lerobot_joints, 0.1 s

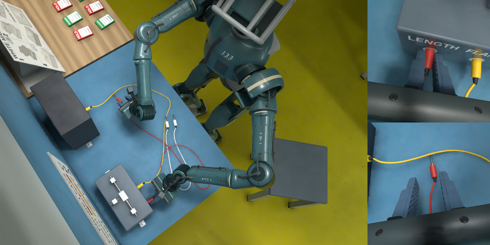R joints 90 -10 -117 64 -104 102 144, 511 -43 890, 24 -66 -71, -94 -34 0, 32. L joints 92 64 -122 99 35 -40 -98, 562 397 854, 67 14 -73, 20 -98 0, 13. Torso joints 387. Base. Camera 613 500 2227, -22 -25 -94, -90 41 10
{"right_j1.pos": 90.3, "right_j2.pos": -9.5, "right_j3.pos": -116.7, "right_j4.pos": 64.3, "right_j5.pos": -104.3, "right_j6.pos": 102.4, "right_j7.pos": 144.1, "right_grip.pos": 29, "left_j1.pos": 92.0, "left_j2.pos": 64.2, "left_j3.pos": -121.9, "left_j4.pos": 98.5, "left_j5.pos": 35.0, "left_j6.pos": -40.0, "left_j7.pos": -98.5, "left_grip.pos": 11, "t1.pos": 386.8, "forward.pos": 0.0, "left.pos": 0.0, "turn_left.pos": 0.0}

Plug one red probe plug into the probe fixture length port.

{"right_j1.pos": 90.2, "right_j2.pos": -9.7, "right_j3.pos": -116.8, "right_j4.pos": 63.7, "right_j5.pos": -104.3, "right_j6.pos": 102.3, "right_j7.pos": 143.7, "right_grip.pos": 29, "left_j1.pos": 91.7, "left_j2.pos": 63.3, "left_j3.pos": -121.7, "left_j4.pos": 96.8, "left_j5.pos": 34.9, "left_j6.pos": -39.2, "left_j7.pos": -98.4, "left_grip.pos": 0, "t1.pos": 386.8, "forward.pos": -0.1, "left.pos": 0.0, "turn_left.pos": 0.0}
